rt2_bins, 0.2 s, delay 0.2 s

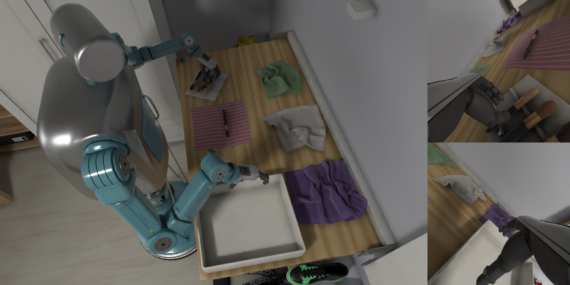R 420 -209 952, 0 0 -100, 100 0 0, 96, tips 15 -12 123, 21 106 124, 4 106 125. L 392 466 838, 0 0 -100, -84 55 0, 25, tips 15 -27 124, 21 -66 125, 4 -67 125. Base. Camera 318 -638 1915, 1 55 -84, 98 -18 -11

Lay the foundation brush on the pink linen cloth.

0 128 128 128 128 128 128 0 128 128 128 128 128 128 128 128 128 128 129 119 127 128 128 190 128 128 128 128 128 128 128 128 128 128 128 128
